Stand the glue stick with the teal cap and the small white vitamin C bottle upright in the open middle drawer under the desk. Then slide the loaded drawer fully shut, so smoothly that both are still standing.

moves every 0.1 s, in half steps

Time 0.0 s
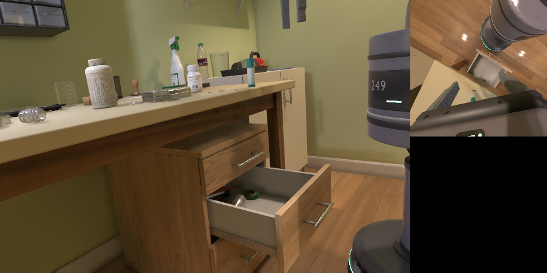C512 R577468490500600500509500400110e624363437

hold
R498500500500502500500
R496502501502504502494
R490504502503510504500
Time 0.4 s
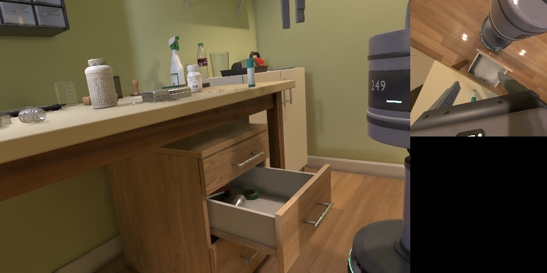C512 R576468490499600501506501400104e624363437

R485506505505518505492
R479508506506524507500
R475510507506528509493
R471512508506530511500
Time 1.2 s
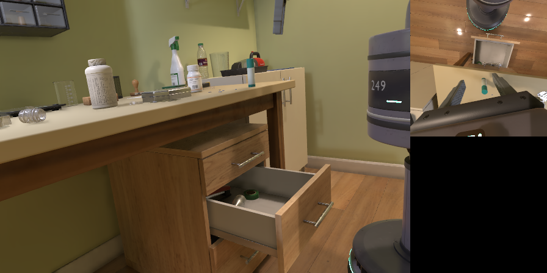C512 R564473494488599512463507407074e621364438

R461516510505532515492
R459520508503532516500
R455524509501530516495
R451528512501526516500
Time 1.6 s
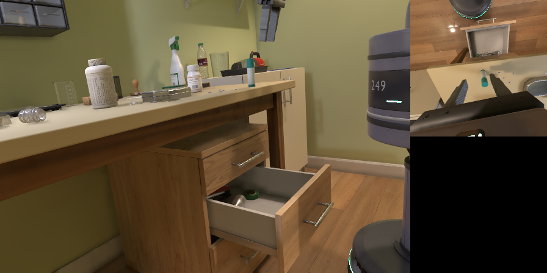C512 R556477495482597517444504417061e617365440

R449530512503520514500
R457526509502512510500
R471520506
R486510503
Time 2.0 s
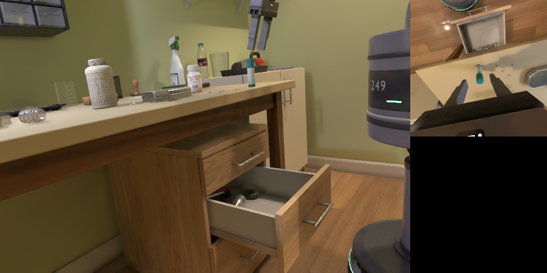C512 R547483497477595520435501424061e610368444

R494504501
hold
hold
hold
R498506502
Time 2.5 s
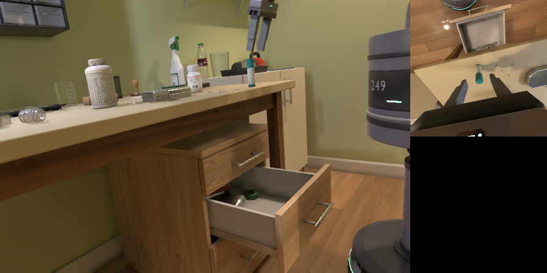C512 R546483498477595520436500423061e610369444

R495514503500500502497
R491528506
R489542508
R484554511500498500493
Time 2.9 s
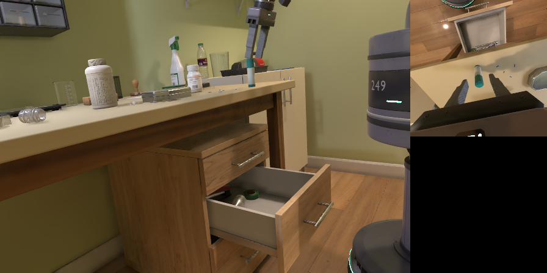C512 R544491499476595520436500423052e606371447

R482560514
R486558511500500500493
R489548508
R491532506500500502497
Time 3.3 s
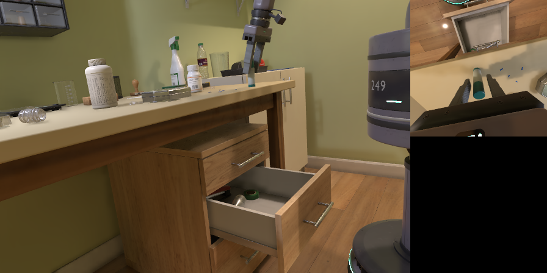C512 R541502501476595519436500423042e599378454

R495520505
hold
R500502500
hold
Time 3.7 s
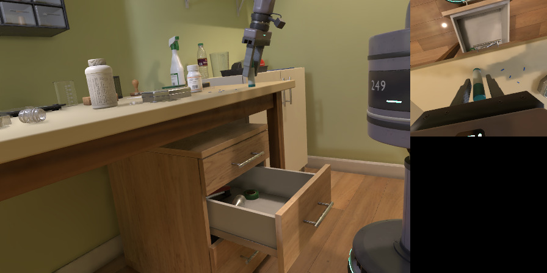C512 R541504502476595520436500423042e597379455

R500500500500500500493
hold
R500500500500500500493
hold
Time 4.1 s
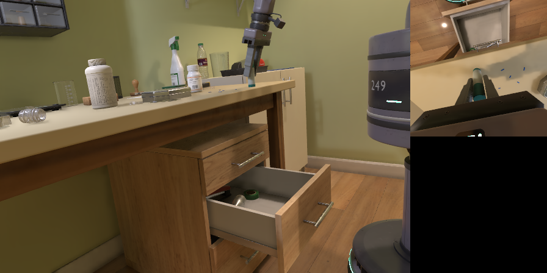C512 R540504502476595520436500423028e597379455

R500500500500500500493
hold
R500498500500500500493
R500490500
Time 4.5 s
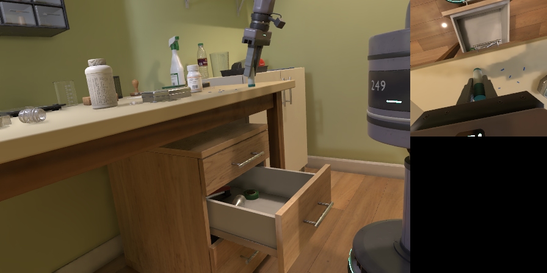C512 R540504502476595520436500423024e597379455

R502478498
R505460495500500500504
R509448492
R512458489
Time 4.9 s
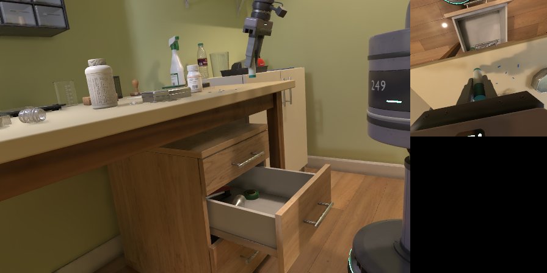C512 R542495501475595520436500423024e602375451

R512476487
R507490493
hold
hold
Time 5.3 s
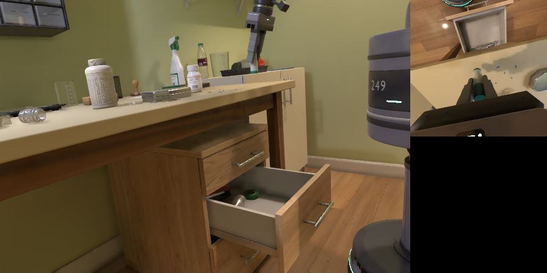C512 R543493499476595520436500423025e604373449

hold
hold
R507500493
R515500483
R528496468
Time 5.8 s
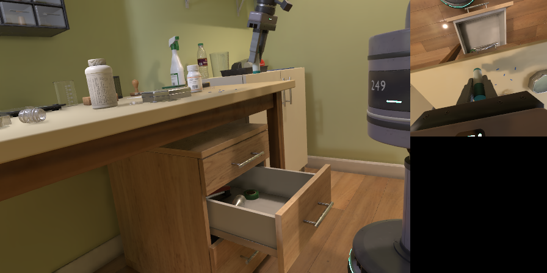C512 R546493497476595520436500423025e605372448

R542498457500498498500
R554512444500496498500
R557534440
R542562453500496498500
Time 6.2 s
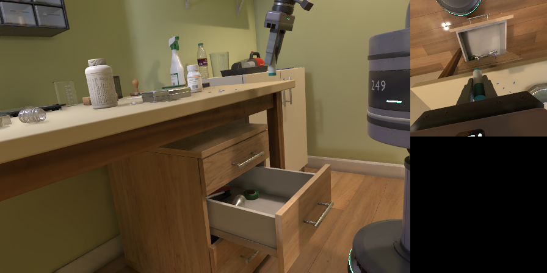C512 R556496486475595520438500422025e610368443

R521588471
R507602484498498500500
R500602492
R497602496
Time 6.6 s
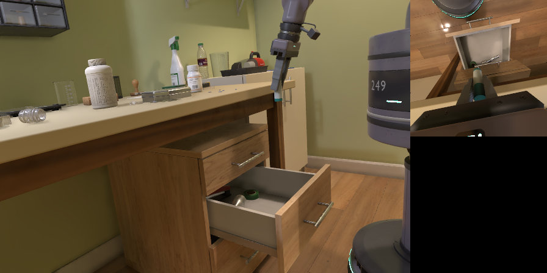C512 R558520482476595518439500421025e598378452

R495604497500498500500
R497604496
R497604496502498502500
R497604496
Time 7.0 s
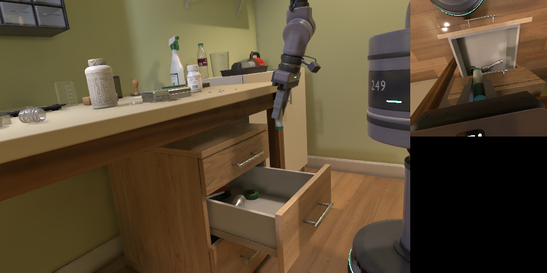C512 R557543481476595518440500420025e583396462

R498604498
R496602499
R495602497500498500500
R497604496
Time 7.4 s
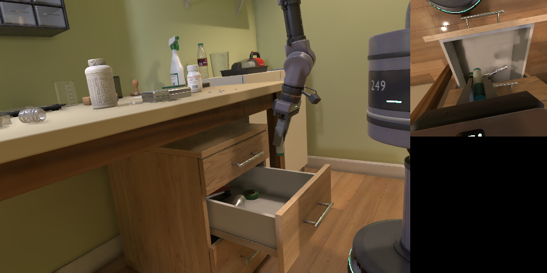C512 R557565480476595518441500419025e573418468

R498604498
R498604498
R498604498
R498604500500498502500
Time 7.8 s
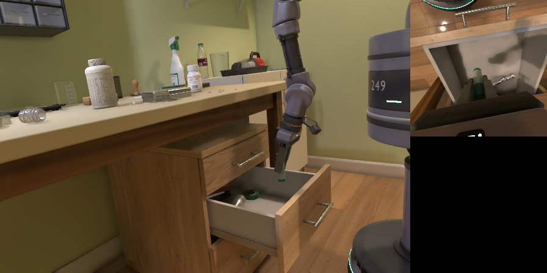C512 R556589480476595518441500419025e569441470

R498602500
R498598498
R498590498
R498572500
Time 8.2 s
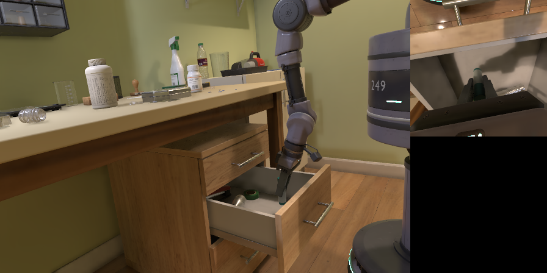C512 R556609479475595517442500419025e570463469

R498552500
R498534502
R498520502
R500510500
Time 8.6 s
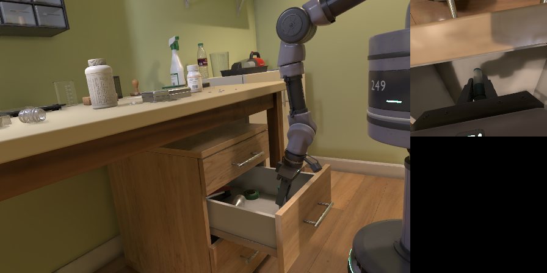C512 R556616479475595518442500419025e572471468

hold
hold
R500500500
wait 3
R500500500500500500526
hold
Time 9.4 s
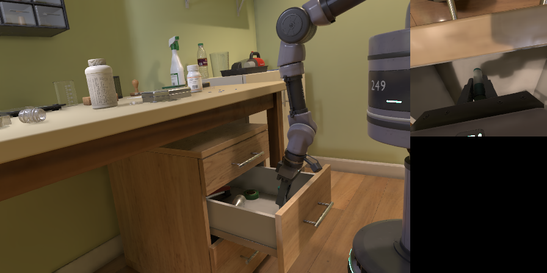C512 R556616479475595518442500419024e572471468

hold
hold
hold
hold
R500498500
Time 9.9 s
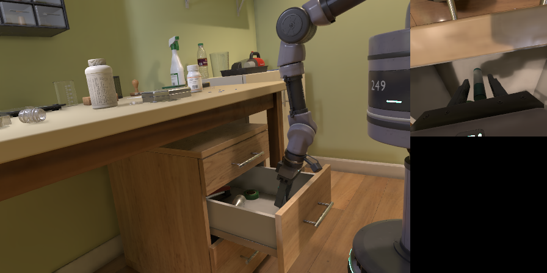C512 R556616479475595518442500419050e572471468

R500490500
R502474500
R502452500
R504432497
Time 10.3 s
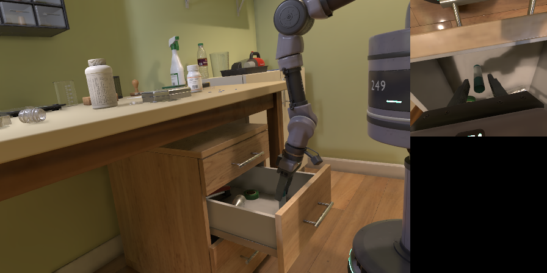C512 R556608479475595518442500419050e571466469

R505416497
R505404497
R503398495
R501396494500498500504
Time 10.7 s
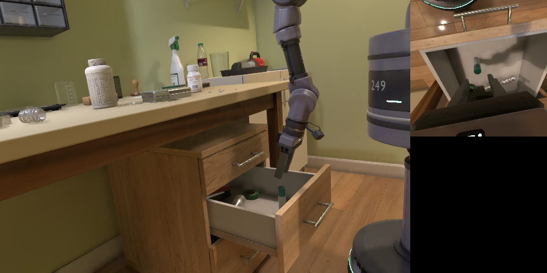C512 R557586478474595518442500419050e569445470

R499396494
R497398495500498498508
R497398495
R495396495500498500504
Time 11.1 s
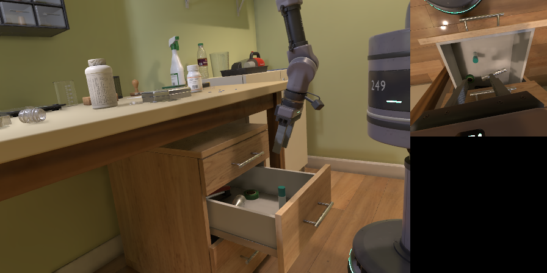C512 R557564477474595518443500418063e571422467

R493396493
R492398491500496498504
R492398491
R493396493498498500504
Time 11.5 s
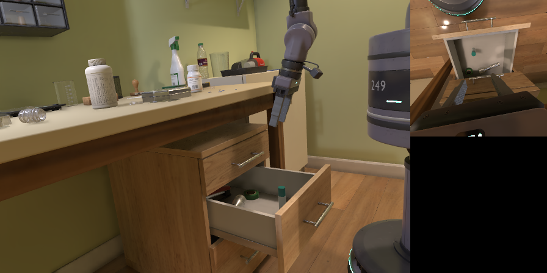C512 R555541475474595518445500417071e579400460

R493396493498498500500
R493396493500496498505
R491396494500496498500
R489396494500498500504
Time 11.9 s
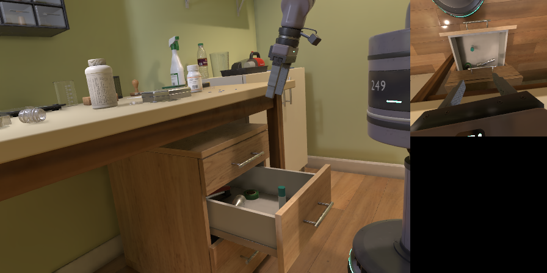C512 R554518474474595517446500416080e592380450

R487396496500498500500
R480398502500498498504
R469402510500498498500
R457408519500498500503
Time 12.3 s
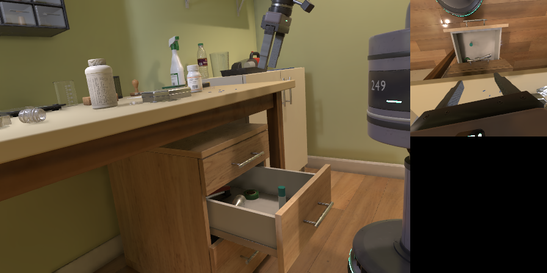C512 R549496475473595517448500415087e607369439

R443420530
R431434541
R422452548
R417468553
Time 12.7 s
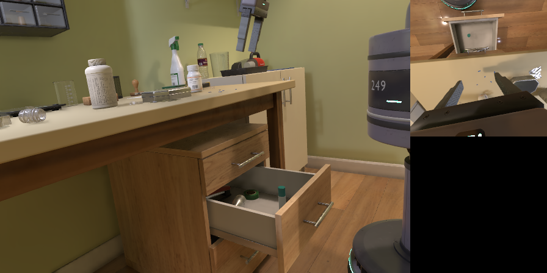C512 R534483484474595516448500415086e607369440

R414484558500500500500
R414496560
R414502560500502502500
R415502562
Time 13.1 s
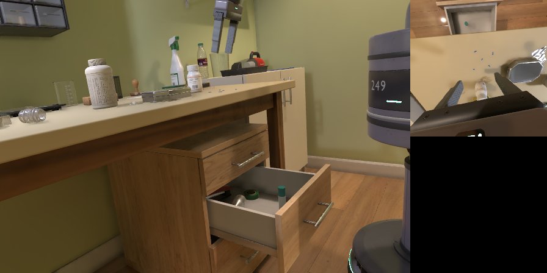C512 R518482495475595516447500415086e594378448

R415504562
R418504557
R428504549503502504500
R445504540
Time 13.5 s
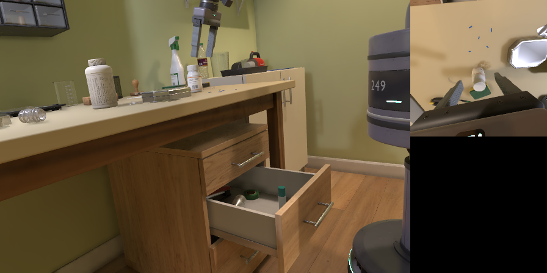C512 R500483508475595516447500415086e582393456

R462502526
R479502517
hold
hold
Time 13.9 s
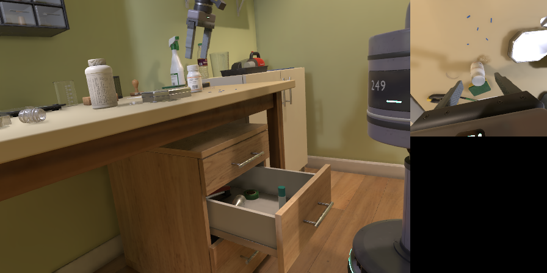C512 R495483511474595517446500416086e578399459

hold
R498506502500500500500
R496516503
R493530506
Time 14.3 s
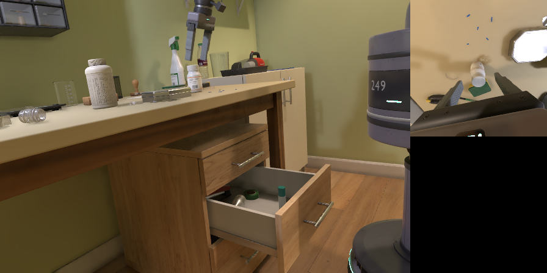C512 R495486512474595517446500416086e578400459

R491542508500500500493
R488554511
R484562511
R484558511500500502493
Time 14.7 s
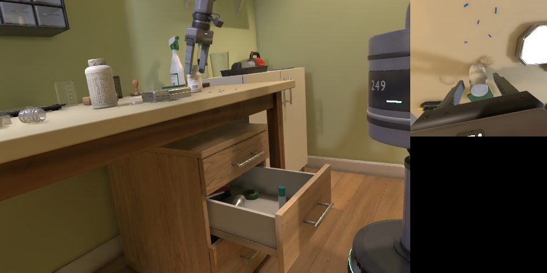C512 R492498514474595516446500416076e574408462

R487548509500500502493
R491532506500500500493
R495520503
R496508501
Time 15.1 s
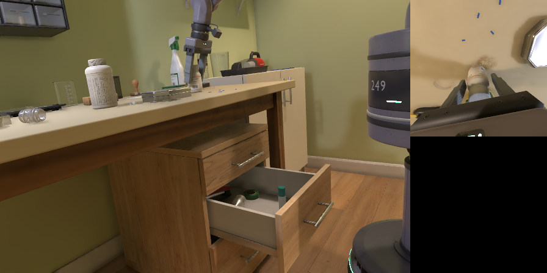C512 R490504515474595516446500416069e572415463

hold
hold
R500500500500500502493
hold
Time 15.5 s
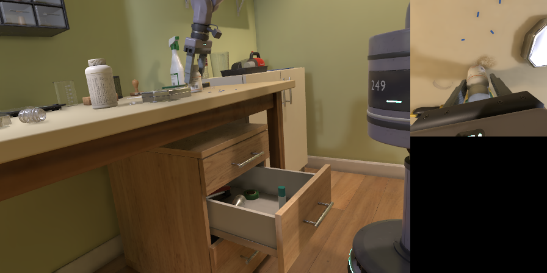C512 R490504515473595516446500416062e572415463

R500500500500500500493
hold
R500500500500500500493
hold
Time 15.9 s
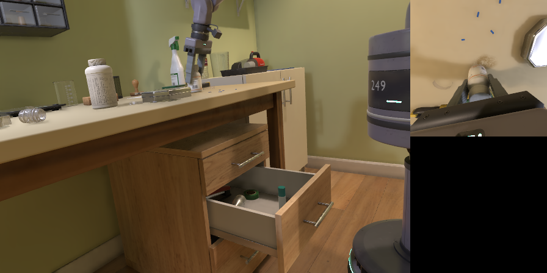C512 R490504515474595516446500416051e572415463

R500500500500500500493
hold
R500498500
R500488500
R502476500
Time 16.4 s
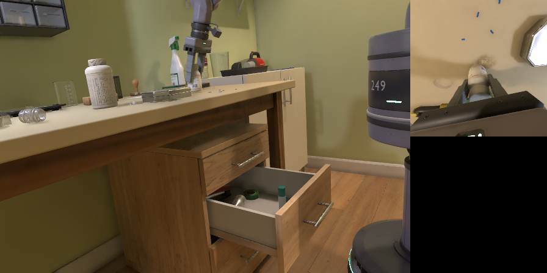C512 R490502515474595516446500416050e572414463

R505458495
R509446492
R512456487
R514476487
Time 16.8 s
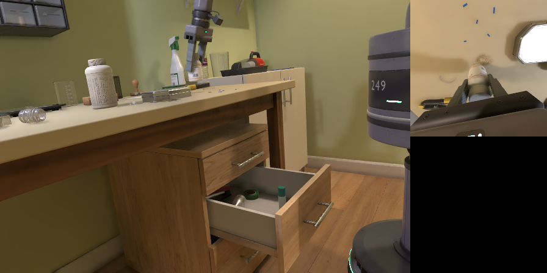C512 R492493513473595517446500416050e574407461

R509490492
hold
hold
hold
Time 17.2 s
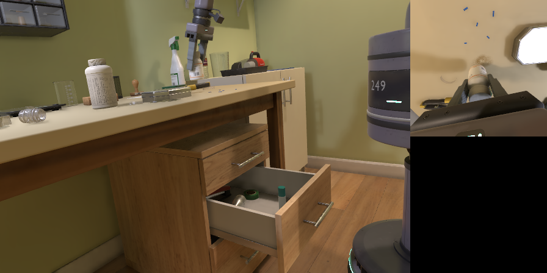C512 R493493513474595516446500416050e575405461

R507498493
R517498484
R534496469
R548496456500498500500
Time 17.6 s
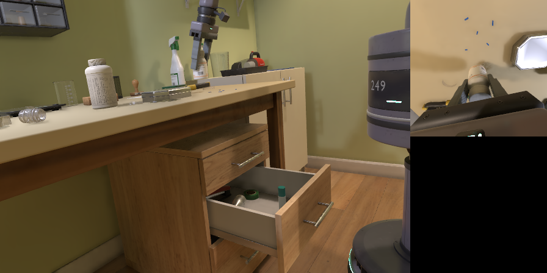C512 R498493508473595517446500416050e578399458

R563496440500496498500
R574498432500496498500
R579498427500496498500
R579498425497494496500
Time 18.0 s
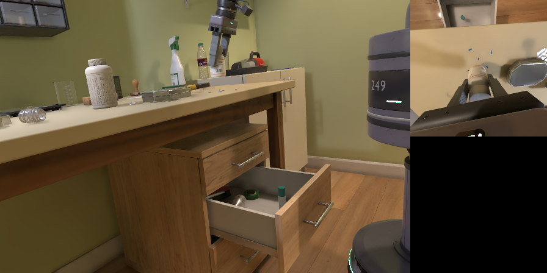C512 R514492493472595517449500414050e588384450

R579498427497494496500
R579498427498494498500
R579502425500494498500
R577508425499494496500
